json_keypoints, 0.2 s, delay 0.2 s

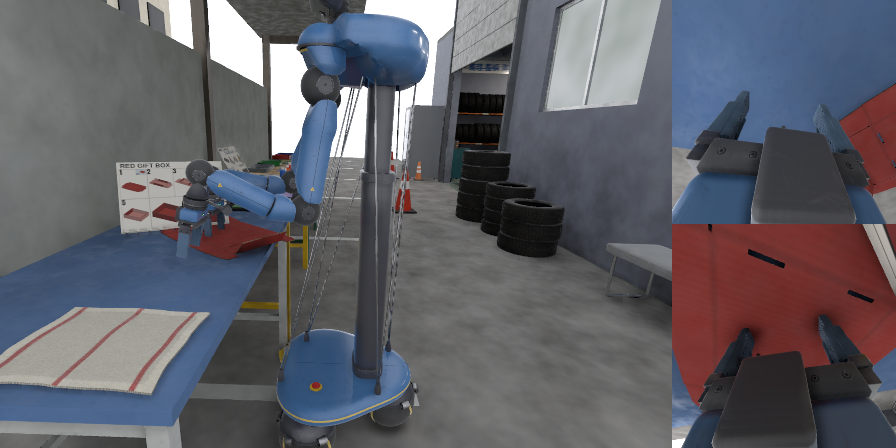R 522 -89 816, 0 -1 -100, -16 -99 1, 94. L 451 321 883, 21 1 -98, 5 -100 0, 94. Base. Camera 9 1308 1232, 1 -97 -26, -100 -2 3
{"right": {"points": [521.6, -88.1, 936.0, 530.9, -32.7, 815.6, 513.0, -145.3, 816.4]}, "left": {"points": [425.3, 319.9, 1000.2, 453.6, 264.5, 882.8, 447.6, 378.1, 882.9]}, "base": [0.0, 0.0, 0.000]}

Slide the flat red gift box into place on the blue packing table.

{"right": {"points": [529.6, -56.5, 932.7, 531.7, 0.6, 812.7, 528.0, -113.3, 812.6]}, "left": {"points": [426.0, 320.0, 999.8, 454.2, 264.6, 882.4, 448.2, 378.1, 882.5]}, "base": [0.0, -0.1, -0.001]}
